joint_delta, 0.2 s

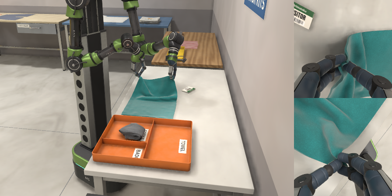R joints -38 -14 132 17 -83 157, 321 3 141, -1 -1 -100, -44 -90 1, 0, tips 0 -10 143, 12 0 145, -12 -4 143. L joints -8 9 109 36 -96 126, 515 96 141, 0 -1 -100, 31 -95 1, 0, tips 0 9 144, 12 -4 147, -12 -3 146. Torso joints 666. Base. Camera 1372 -1285 762, -55 72 -43, 80 61 0

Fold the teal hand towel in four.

R428497434473584527500t500514493i500486492m500492496 L541447498496543461500t500481490i500516491m500515492
